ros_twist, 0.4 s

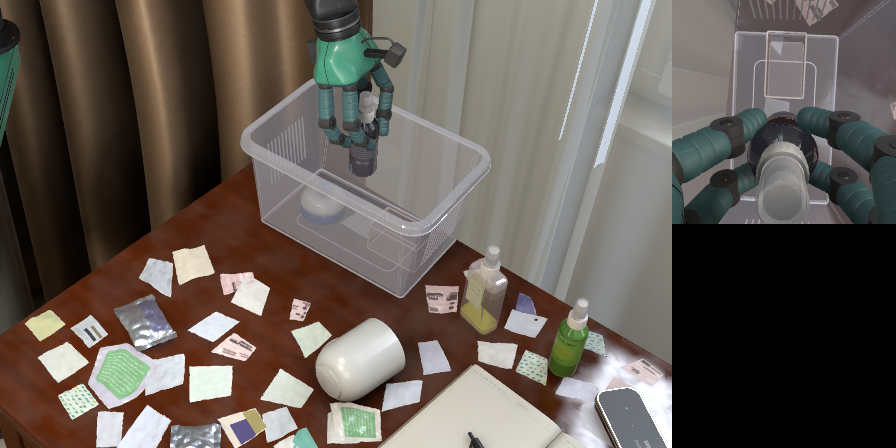R 127 666 184, 19 25 -95, 80 -60 0, 17, tips 19 -17 146, 18 16 147, -18 18 146, -18 -19 146. Camera 1154 497 1014, -71 10 -69, 9 99 5

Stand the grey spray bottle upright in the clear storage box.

twist: {linear: {x: 0.002, y: 0.000, z: -0.175}, angular: {x: -0.04, y: 0.03, z: 0.00}}
gripper: {position: 0.002}
thumb: {thumb_x: 0.000, thumb_y: 0.000, thumb_z: 0.000}
index: {index_x: 0.000, index_y: 0.000, index_z: 0.000}
middle: {middle_x: 0.000, middle_y: 0.000, middle_z: 0.000}
ring: {ring_x: 0.000, ring_y: 0.000, ring_z: 0.000}
